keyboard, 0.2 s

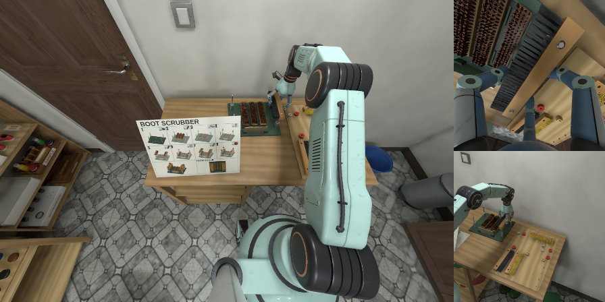R 283 610 623, -4 100 0, 100 4 5, 68, tips 0 -47 147, 35 21 146, -33 20 146. Base. Head 0 62. Camera 741, 0 88 47, 100 0 0

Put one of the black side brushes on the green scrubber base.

> a1 f22 x15
